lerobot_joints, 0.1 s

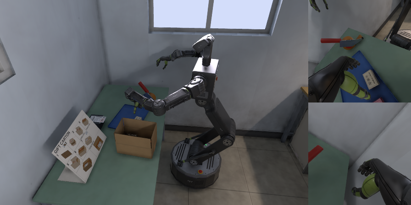R joints 55 76 -47 133 41 -67 60, 477 -286 296, 37 1 -93, 93 0 37, 50, tips 15 14 125, 21 80 126, 4 79 125, -12 80 122, -27 81 110. L joints 69 49 -69 79 102 -80 -69, 503 254 140, 2 15 -99, 7 99 15, 90, tips 15 5 125, 21 -99 126, 4 -99 125, -13 -100 121, -28 -98 105. Torso joints 426. Base. Camera -111 1527 1177, 28 -77 -57, -94 -33 -1
{"right_j1.pos": 54.5, "right_j2.pos": 76.0, "right_j3.pos": -47.4, "right_j4.pos": 133.4, "right_j5.pos": 40.6, "right_j6.pos": -66.8, "right_j7.pos": 60.1, "right_grip.pos": 52, "right_thumb_x.pos": 14.8, "right_thumb_y.pos": 14.4, "right_thumb_z.pos": 124.6, "right_index_x.pos": 20.7, "right_index_y.pos": 79.8, "right_index_z.pos": 125.6, "right_middle_x.pos": 3.6, "right_middle_y.pos": 79.0, "right_middle_z.pos": 125.2, "right_ring_x.pos": -12.3, "right_ring_y.pos": 79.7, "right_ring_z.pos": 121.8, "right_little_x.pos": -27.2, "right_little_y.pos": 81.4, "right_little_z.pos": 109.6, "left_j1.pos": 68.5, "left_j2.pos": 48.6, "left_j3.pos": -69.4, "left_j4.pos": 78.7, "left_j5.pos": 101.5, "left_j6.pos": -80.0, "left_j7.pos": -68.9, "left_grip.pos": 93, "left_thumb_x.pos": 15.0, "left_thumb_y.pos": 5.3, "left_thumb_z.pos": 124.9, "left_index_x.pos": 21.1, "left_index_y.pos": -99.3, "left_index_z.pos": 125.7, "left_middle_x.pos": 3.7, "left_middle_y.pos": -99.2, "left_middle_z.pos": 125.2, "left_ring_x.pos": -12.5, "left_ring_y.pos": -99.6, "left_ring_z.pos": 121.3, "left_little_x.pos": -27.8, "left_little_y.pos": -98.4, "left_little_z.pos": 105.5, "t1.pos": 425.7, "forward.pos": 0.0, "left.pos": 0.0, "turn_left.pos": 0.0}

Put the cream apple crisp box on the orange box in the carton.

{"right_j1.pos": 54.5, "right_j2.pos": 76.0, "right_j3.pos": -47.4, "right_j4.pos": 133.5, "right_j5.pos": 40.7, "right_j6.pos": -66.7, "right_j7.pos": 60.1, "right_grip.pos": 52, "right_thumb_x.pos": 14.9, "right_thumb_y.pos": 14.4, "right_thumb_z.pos": 124.6, "right_index_x.pos": 20.7, "right_index_y.pos": 79.8, "right_index_z.pos": 125.6, "right_middle_x.pos": 3.8, "right_middle_y.pos": 79.9, "right_middle_z.pos": 125.3, "right_ring_x.pos": -12.4, "right_ring_y.pos": 79.5, "right_ring_z.pos": 121.7, "right_little_x.pos": -27.2, "right_little_y.pos": 81.5, "right_little_z.pos": 109.6, "left_j1.pos": 64.0, "left_j2.pos": 46.7, "left_j3.pos": -69.8, "left_j4.pos": 75.2, "left_j5.pos": 99.9, "left_j6.pos": -76.6, "left_j7.pos": -73.4, "left_grip.pos": 93, "left_thumb_x.pos": 15.3, "left_thumb_y.pos": 4.5, "left_thumb_z.pos": 124.9, "left_index_x.pos": 21.1, "left_index_y.pos": -99.2, "left_index_z.pos": 125.7, "left_middle_x.pos": 3.8, "left_middle_y.pos": -98.9, "left_middle_z.pos": 125.2, "left_ring_x.pos": -12.5, "left_ring_y.pos": -99.7, "left_ring_z.pos": 121.3, "left_little_x.pos": -28.2, "left_little_y.pos": -99.8, "left_little_z.pos": 105.2, "t1.pos": 425.7, "forward.pos": 0.0, "left.pos": 0.1, "turn_left.pos": 0.0}
